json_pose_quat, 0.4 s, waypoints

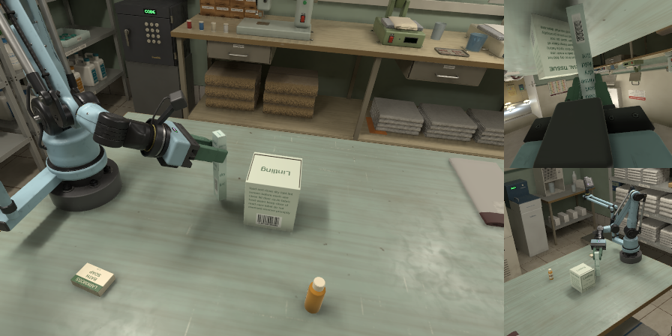R 321 18 1012, 67 58 -47, -66 75 -1, 27. Camera 469 -513 1386, -10 79 -60, 99 17 5
{"arm": {"position": [0.321, 0.018, 1.012], "rotation": [0.482, -0.305, 0.802, 0.177], "gripper": 0.027}}

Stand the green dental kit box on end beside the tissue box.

{"arm": {"position": [0.322, 0.014, 1.007], "rotation": [0.485, -0.299, 0.801, 0.181], "gripper": 0.021}}
